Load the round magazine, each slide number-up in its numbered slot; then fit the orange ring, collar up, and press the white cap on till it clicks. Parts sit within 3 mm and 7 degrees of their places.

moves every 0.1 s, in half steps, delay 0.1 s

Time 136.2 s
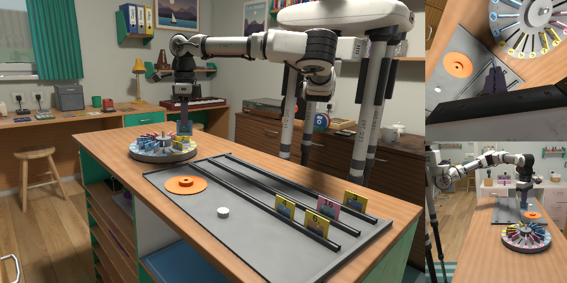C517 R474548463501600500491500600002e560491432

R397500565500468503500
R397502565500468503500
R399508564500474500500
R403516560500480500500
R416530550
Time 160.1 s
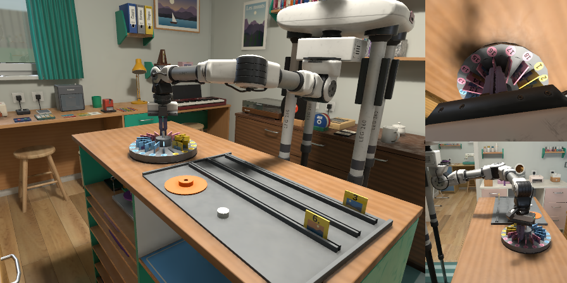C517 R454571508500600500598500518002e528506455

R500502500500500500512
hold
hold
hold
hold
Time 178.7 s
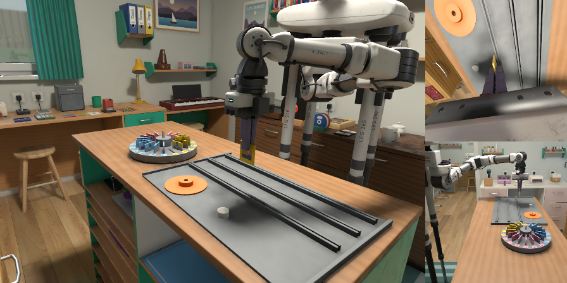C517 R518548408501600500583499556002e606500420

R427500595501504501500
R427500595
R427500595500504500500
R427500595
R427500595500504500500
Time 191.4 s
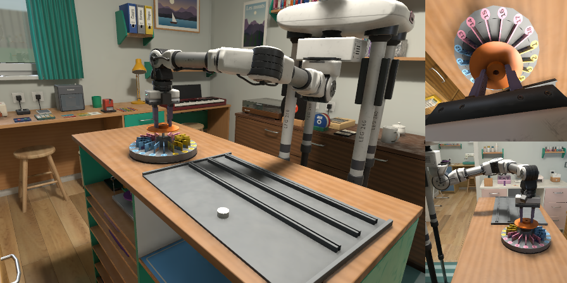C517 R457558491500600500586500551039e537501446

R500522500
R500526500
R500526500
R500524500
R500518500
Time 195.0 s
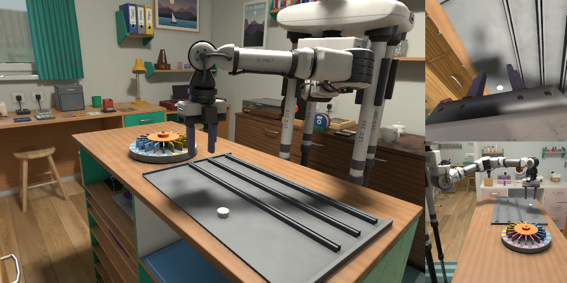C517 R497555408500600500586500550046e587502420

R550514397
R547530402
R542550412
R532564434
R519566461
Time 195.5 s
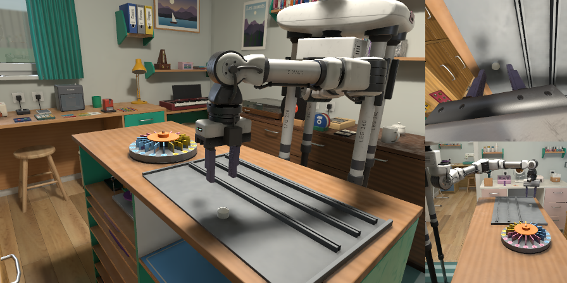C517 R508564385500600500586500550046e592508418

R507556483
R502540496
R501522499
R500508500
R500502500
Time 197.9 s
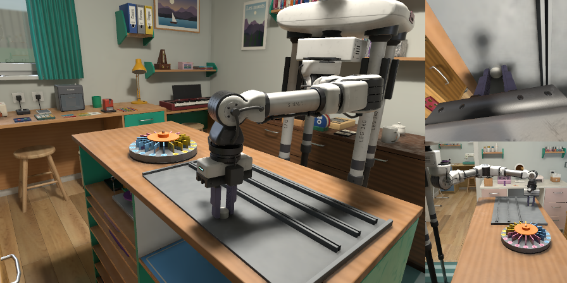C517 R507580383500600500586500550025e591516418

R500484500
R500470500
R500448503
R497424508
R487410525
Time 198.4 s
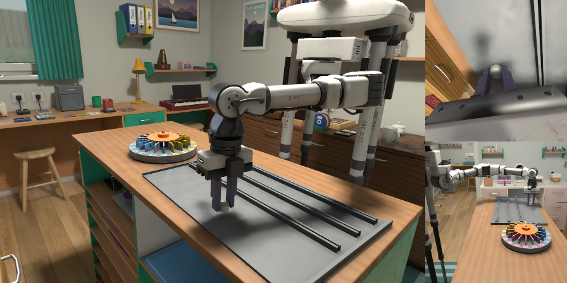C517 R507572384500600500586500550025e591511418

R477408547
R466424570
R458446588
R453468601
R451484605
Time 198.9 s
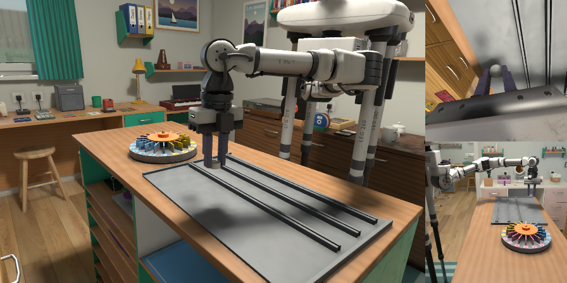C517 R500553399500600500586500550025e587501420

R450494606
R448500608
R450500606
R451500605
R450500606
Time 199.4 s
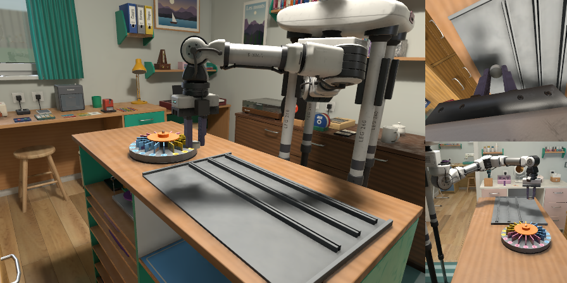C517 R488552425500600499586500550025e577499423

R450500606
R450500606
R450500606
R450500606
R450500606
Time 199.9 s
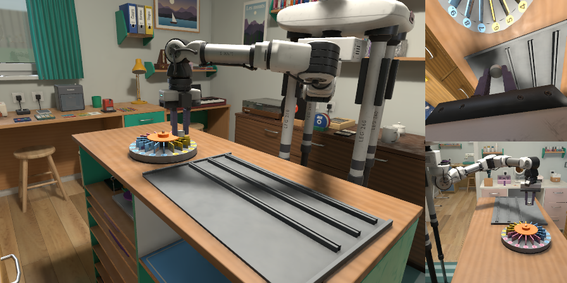C517 R475552452500600499586500550025e561497429

R451502605
R451502605501500501500
R452504602
R455506599
R460512587
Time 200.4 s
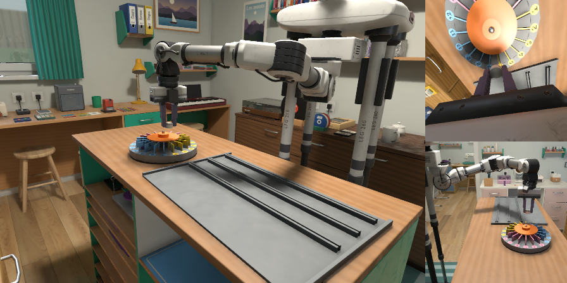C517 R463553478500600500586500551025e544497441

R469516568
R481520541
R490522519
R497518505
hold
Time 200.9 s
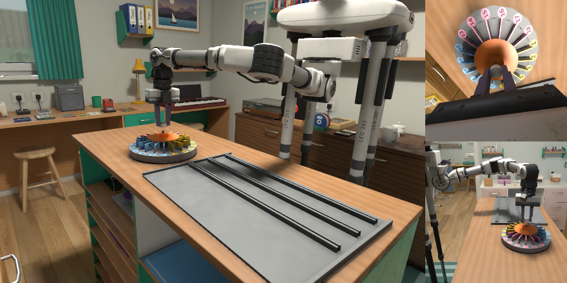C517 R457557491500600500586500550025e537500446

hold
hold
hold
R500506500
R500512500
R500518500
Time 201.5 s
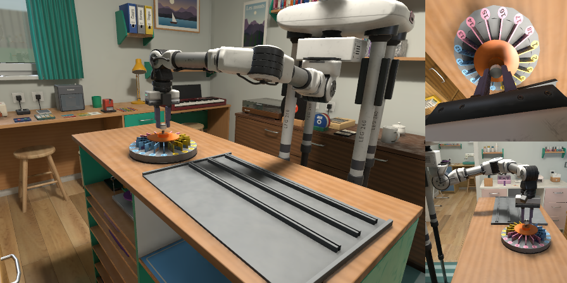C517 R457558491500600500586500550025e537500446

R500518500
R500518500
R500516500
R500514500
R500516500
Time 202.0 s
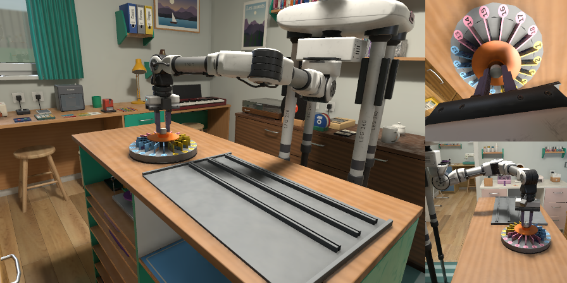C517 R457562491500600500586501551025e537502446

R500520500
R500524500
hold
hold
R500510500
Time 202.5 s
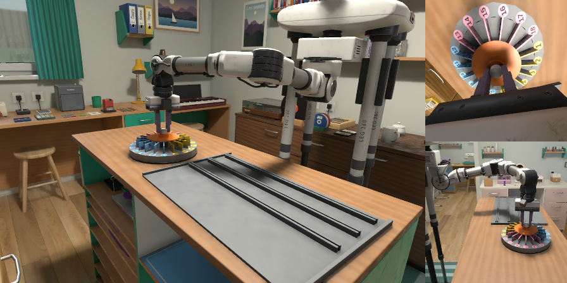C517 R457562491499600500586501550025e537502446

R500500500501500499511
R500498500
hold
hold
hold
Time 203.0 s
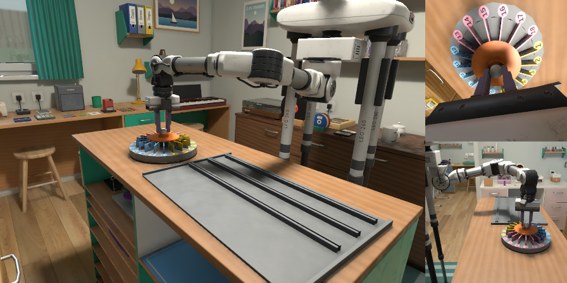C517 R457562491500600500586500550036e537502445

hold
R500498500
R500490500
R500482500
R500480500
R500484500
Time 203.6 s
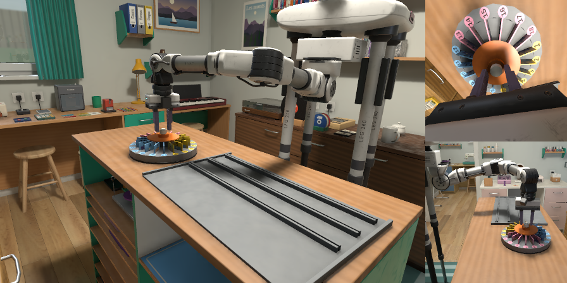C517 R457560491500600500586500550036e537501446

hold
R500496500
hold
R500500500500500500464
hold
hold
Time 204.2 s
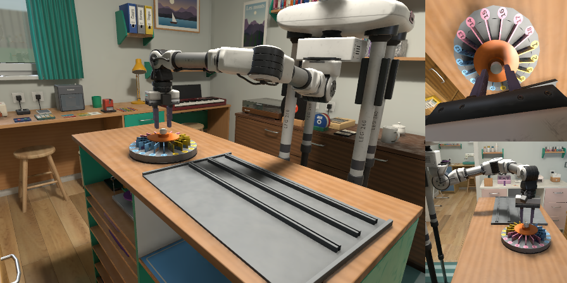C517 R457558491500600500586500550036e537500446

hold
hold
hold
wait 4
R500502500
R500506500
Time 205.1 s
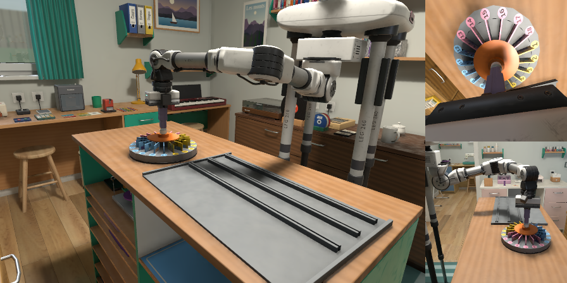C517 R457558491500600500586500550000e537500446

R500512500
R500514500
R500514500
R500518500
R500524500
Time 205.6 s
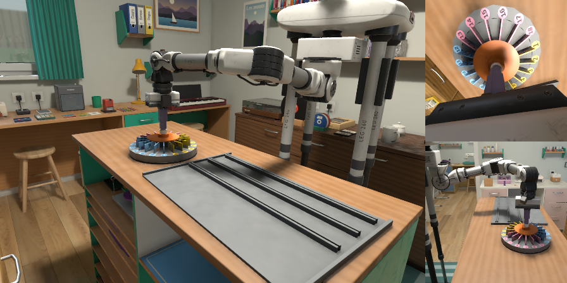C517 R457559491499600500586501550000e537501446

R500528500
R500534500
R500538500
R499504499
hold
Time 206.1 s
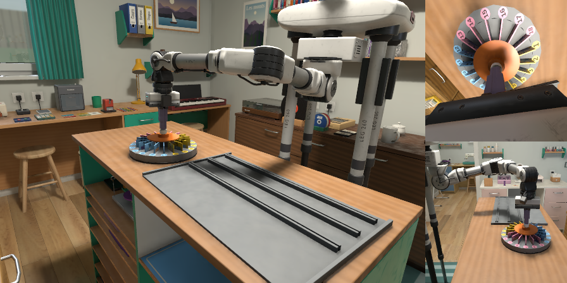C517 R457559491499600500586501550000e537501446

hold
hold
hold
hold
R503506500
R506510500499500499500
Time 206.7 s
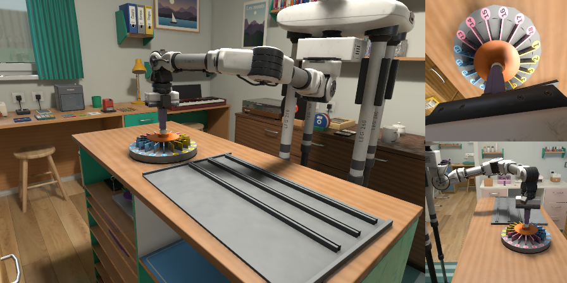C517 R457559491499600500586500550000e537501446

R506516500
R506520500
R506526500
R506530500
R506536500
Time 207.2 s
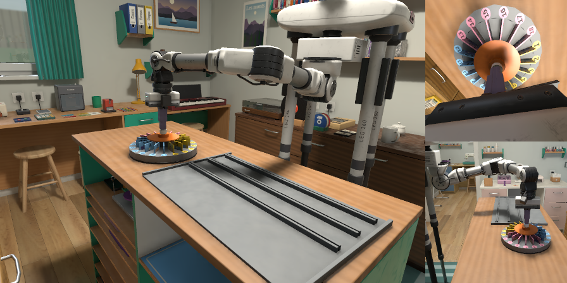C517 R457559491498600500586502550000e537501446

R506540500
R506546500
R506550500
R506556500
R496504498500500500500
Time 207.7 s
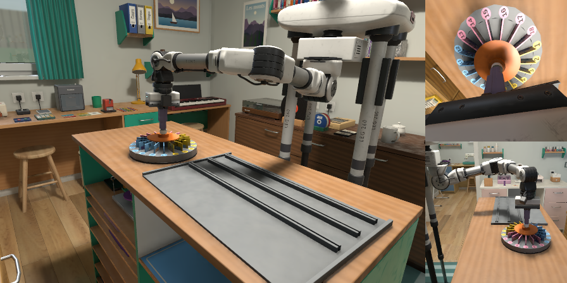C517 R457559491498600499586502551000e537501446

hold
hold
hold
hold
hold
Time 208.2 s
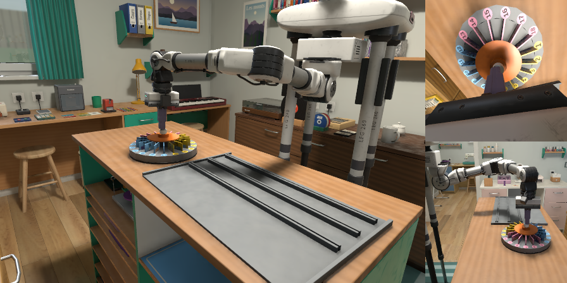C517 R456559490498600499586503551000e537500446

R506500500502500496500
R508496500502500493536
hold
R503496500
hold
hold
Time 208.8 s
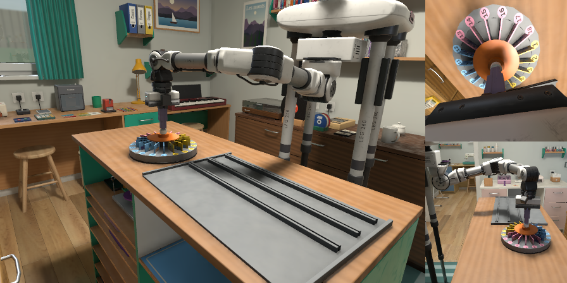C517 R458558490501600500586499551000e537500446

hold
hold
hold
R500502500
R500510500
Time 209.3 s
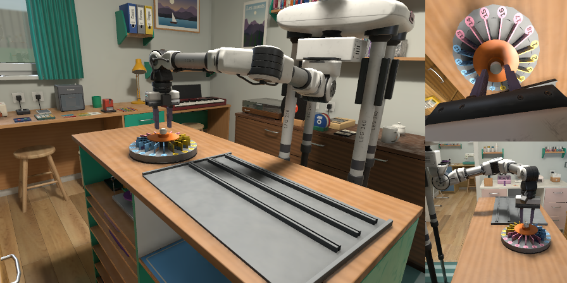C517 R458558490501600500586500551036e537500446

R500520500
R500520500
R500514500
R500508500
hold
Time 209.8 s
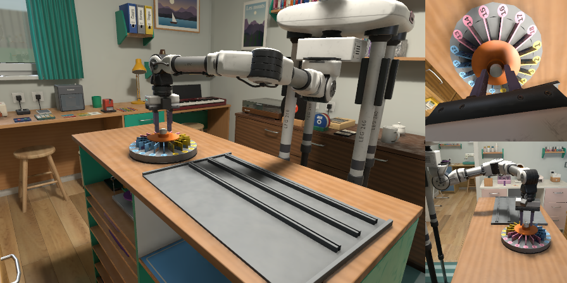C517 R458562490501600500586499551036e537502446

hold
R500500500500500500464
hold
hold
hold
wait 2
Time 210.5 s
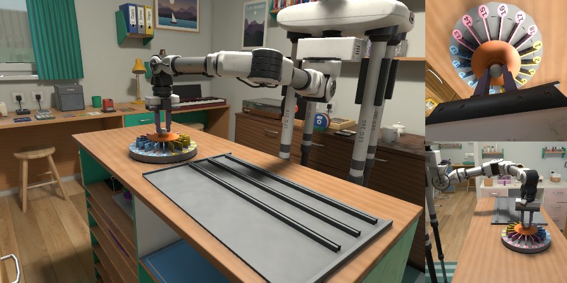C517 R458562490501600500586499551025e537502446

hold
hold
R500498500
R500496500
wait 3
R499498501500500500525
hold
hold
R500500500
hold
hold
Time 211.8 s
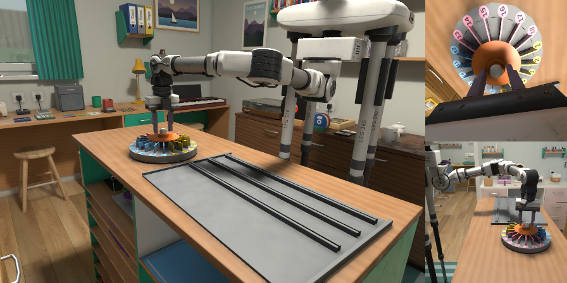C517 R457562490501600500586499551050e536502446

R500500500
R501496501
R501488501
R500472500
R501454499
R515432502
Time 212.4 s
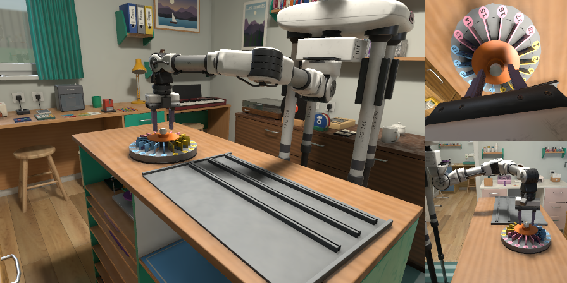C517 R458558490501600500586499551050e537499446

R531416505
R544418507
R548434506
R538458504
R525474501
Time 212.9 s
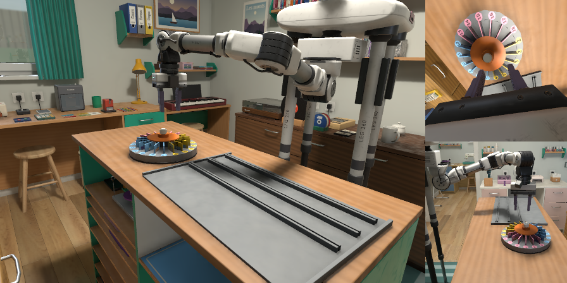C517 R466541492500600500586500551050e544490444

R513488502
hold
hold
hold
hold
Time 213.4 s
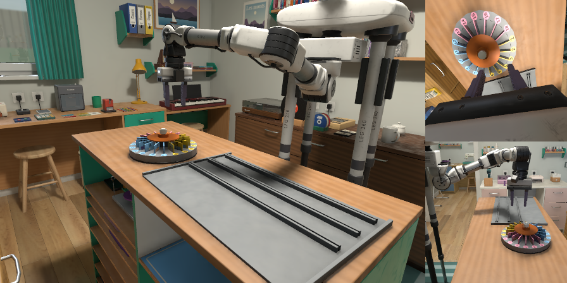C517 R469538492501600500586499551050e545489443

hold
hold
hold
hold
hold
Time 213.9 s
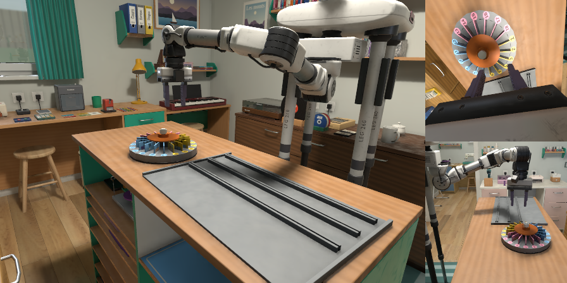C517 R469538492501600500586499551050e545489443

done
